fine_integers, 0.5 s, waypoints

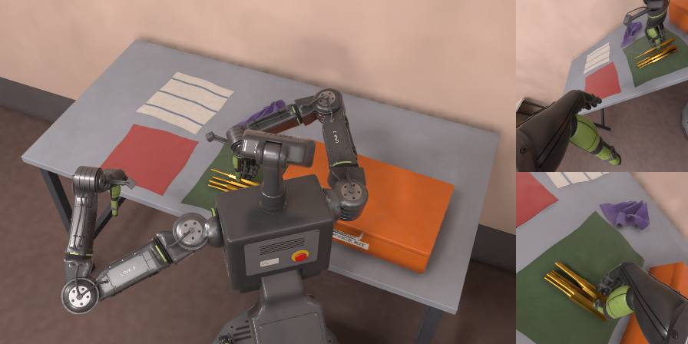R 406 16 62, -28 19 -94, 79 -51 -34, 11, tips 15 33 124, 21 59 125, 4 58 124, -13 55 121, -28 56 109. L 271 402 231, 0 0 -100, -94 35 0, 96, tips 15 12 123, 21 -106 124, 4 -106 125, -13 -107 122, -28 -104 102. Base. Camera -917 248 1562, 66 -15 -74, -24 -97 -2
40591,1617,6229,-24841,-13465,2337,1078,1490,3283,12444,2081,5881,12530,437,5842,12441,-1263,5541,12081,-2792,5581,10919,27075,40170,23150,17888,-25814,-46,9600,1505,1199,12308,2111,-10566,12424,395,-10619,12530,-1256,-10691,12154,-2815,-10438,10222,0,0,0

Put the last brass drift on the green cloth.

40639,1811,4429,-24968,-13509,2379,0,1431,5201,11796,2015,4615,12049,386,5538,12243,-1220,5223,11947,-2768,5492,10916,27021,40111,23191,18019,-25747,-95,9600,1503,1195,12310,2112,-10562,12425,394,-10616,12531,-1257,-10692,12153,-2815,-10437,10223,6,25,1
